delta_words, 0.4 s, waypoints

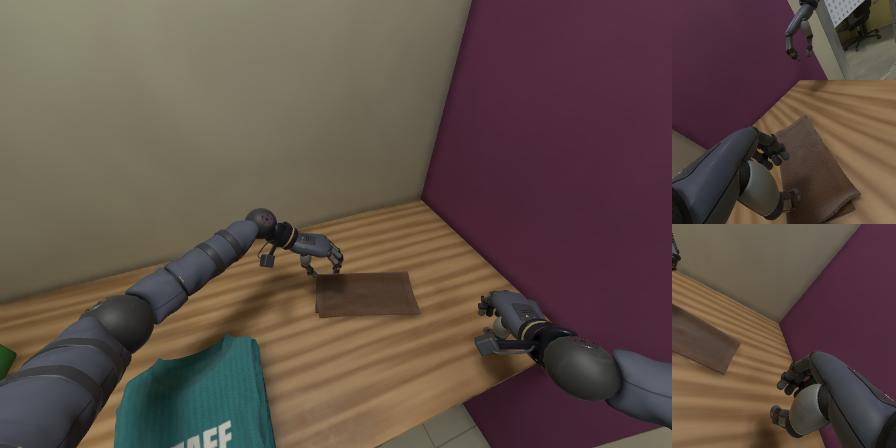R 320 525 285, 4 97 25, 13 -26 96, 22, tips 15 28 124, 21 66 125, 4 66 125, -12 66 121, -28 68 110. L -31 575 454, 22 98 -2, -97 22 -7, 41, tips 15 -19 124, 21 -75 125, 4 -75 125, -13 -76 122, -28 -77 109. Base. Head 0 41. Camera 702, 0 66 75, 100 0 0

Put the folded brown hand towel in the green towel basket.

R right 0t500499500i500500500m500500500r499500500l500500500 L right 96 down 54 away 8 tipaway 1 cw 2 tipleft 10 open 1t500501500i500500500m500500500r500500500l500500500 B500500500
